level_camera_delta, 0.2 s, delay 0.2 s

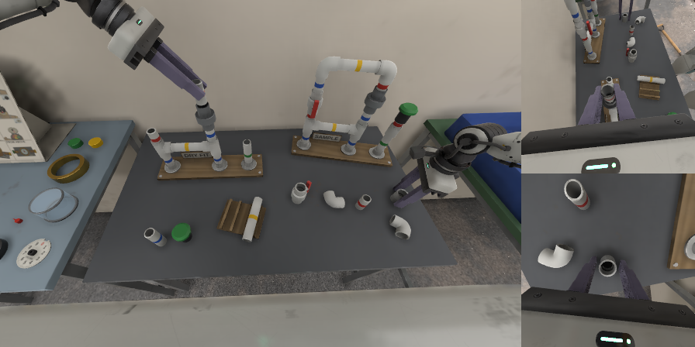R 446 551 305, -7 100 2, 32 0 95, 49. L -148 262 437, 62 78 2, 4 0 -100, 25. Base. Head -2 54. Camera 573, 0 81 58, 100 0 0

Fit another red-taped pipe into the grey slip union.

R500504499500500500500 L501517500500500500475 B500500500
